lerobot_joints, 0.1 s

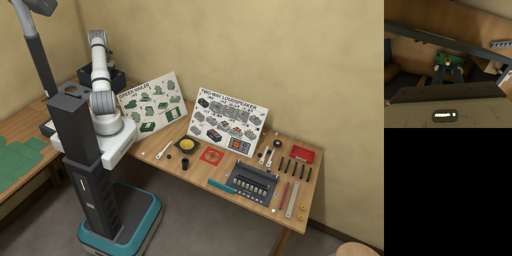R joints -36 64 65 0 51 23, 616 402 887, 0 0 -100, 23 -97 0, 21. Torso joints 599. Base. Camera -787 -756 2012, 69 24 -68, 37 -93 5
{"j1.pos": -35.9, "j2.pos": 63.6, "j3.pos": 65.2, "j4.pos": 0.0, "j5.pos": 51.4, "j6.pos": 22.6, "grip.pos": 19, "t1.pos": 599.0, "forward.pos": 0.0, "left.pos": 0.0, "turn_left.pos": 0.0}

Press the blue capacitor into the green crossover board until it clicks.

{"j1.pos": -34.4, "j2.pos": 57.9, "j3.pos": 68.5, "j4.pos": -0.1, "j5.pos": 53.8, "j6.pos": 19.1, "grip.pos": 19, "t1.pos": 599.1, "forward.pos": 0.0, "left.pos": 0.0, "turn_left.pos": 0.0}
